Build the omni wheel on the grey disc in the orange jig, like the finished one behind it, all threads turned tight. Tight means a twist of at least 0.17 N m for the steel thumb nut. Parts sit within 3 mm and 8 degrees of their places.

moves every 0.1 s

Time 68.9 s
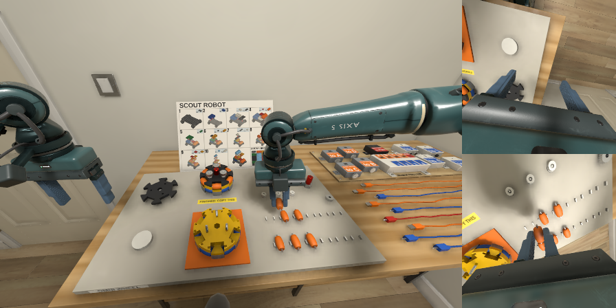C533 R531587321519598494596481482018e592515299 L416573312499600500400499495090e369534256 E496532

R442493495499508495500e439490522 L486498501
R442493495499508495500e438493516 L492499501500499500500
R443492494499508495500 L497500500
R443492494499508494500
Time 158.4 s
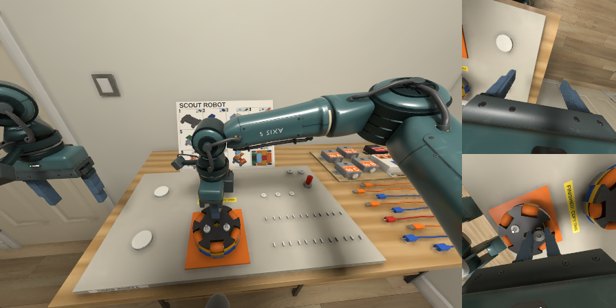C533 R491589317501600501516499599022e563519310 L413572312499600500400499492090e368535254 E496532

R500501500500557500500
R500501500500557500500
R500501500500558500500
R500501500500558500500e495486494
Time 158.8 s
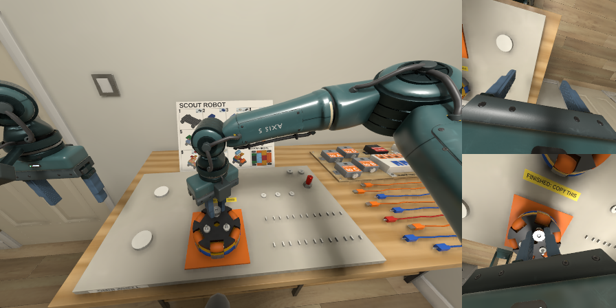C533 R491589317501600500586499551022e562514308 L413572312499600500400499492090e368535254 E496532

R501501500500557500500
R501501500500558500500
R501501500500558500500
R501501500500557500500
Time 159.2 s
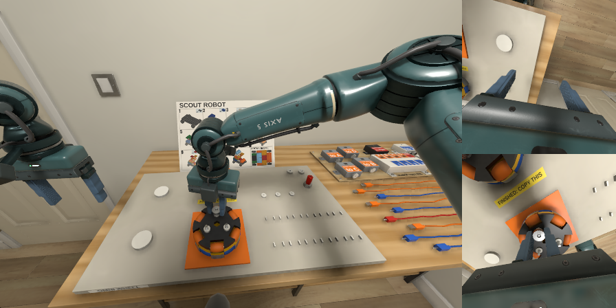C533 R491589317501600500595499468022e560508305 L413572312499600500400499492090e368535254 E496532

R501501500500552500500e492484491
R501501500500545500500
R501501500500533500500
R500501500500520499500
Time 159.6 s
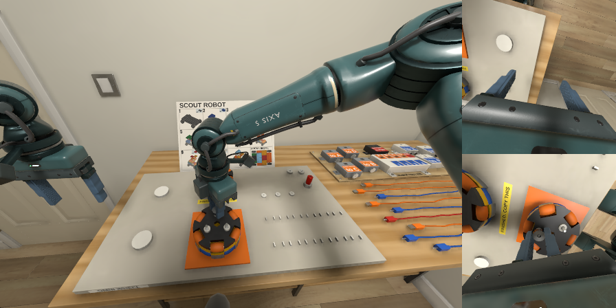C533 R492589317501600500555500416022e557502302 L413572312499600500400499492090e369535254 E496532

R500501500500509499500
hold
hold
R500501500500487500510
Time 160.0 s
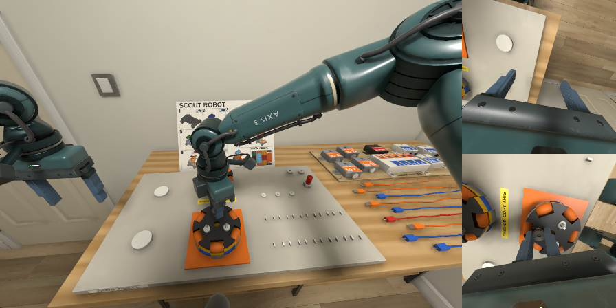C533 R491589317501600500547499412022e556501301 L413572312499600500400499492090e368535254 E496532

R500501500500472500508
R500501500500457500500
R500500500500447500500
R500499501500443500500
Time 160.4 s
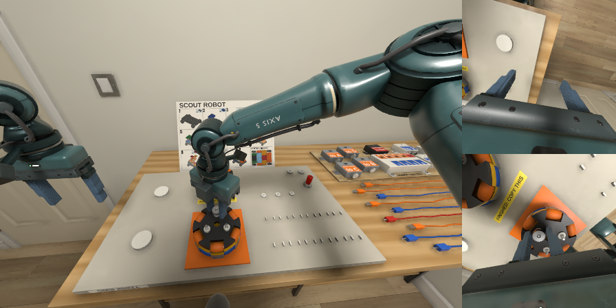C533 R492589317502600500588499453030e559506304 L413572312499600500400499492090e368535254 E496532

R500499501500443500500
R499500500500442500500
R499500500500442500500
R500500500500443500500e504511505
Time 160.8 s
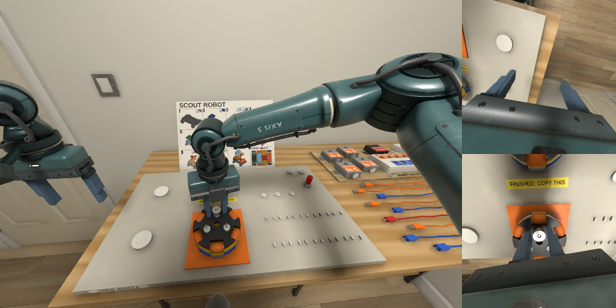C533 R491589317502600500593498537030e561513308 L413572312499600500400499492090e368535254 E496532

R500500500500443500500
R500500500500442500500
R500500500500442500500
R499500500500443500500e502510503
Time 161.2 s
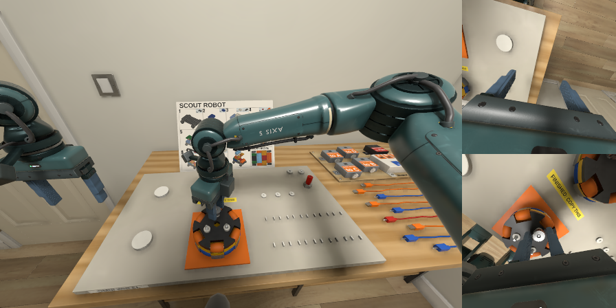C533 R491589317502600501542499591030e563519310 L413572312499600500400499492090e368535254 E496532

R499500500500443500500
R500500500499443500500
R501500500499442500500
R500500500500442500500e501507502
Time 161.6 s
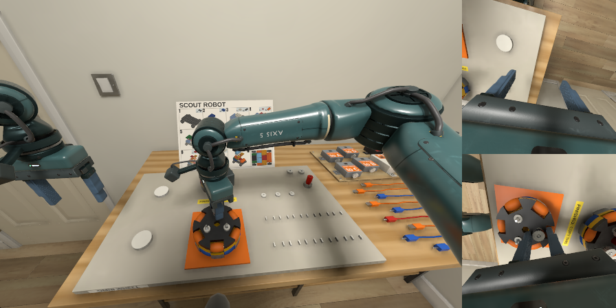C533 R491589317501600500449501586030e564523311 L413572312499600500400499492090e368535254 E496532

R500500500500443500500
R500500499500443500500
R500501499500442500500
R500500500500442500500
